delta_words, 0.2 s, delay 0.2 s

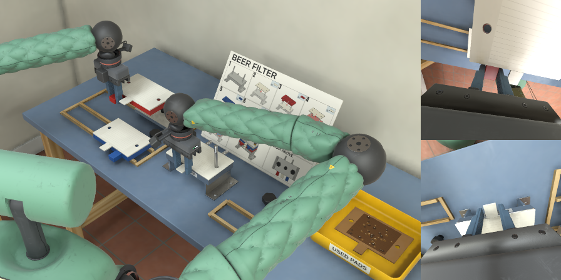R -96 1067 1191, -1 100 -1, -73 0 68, 34. L -306 946 1382, -1 100 0, 73 0 -68, 25. Camera 1145, -1 63 78, 100 1 0

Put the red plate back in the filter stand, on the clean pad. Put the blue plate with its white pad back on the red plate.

R right 5 up 26 near 2 tipaway 0 L up 1 tipaway 0 close 12
